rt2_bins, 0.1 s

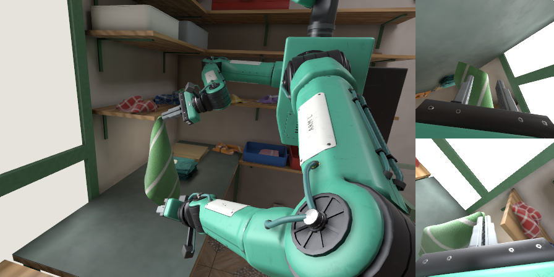R 533 83 1222, 91 11 -41, 40 -49 78, 3. L 424 276 966, 73 -48 -48, 68 54 50, 45. Base. Camera 141 830 1387, 28 -92 -28, -95 -30 5

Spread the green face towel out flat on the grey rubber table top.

0 128 128 128 128 128 128 247 128 128 128 128 128 128 152 128 128 128
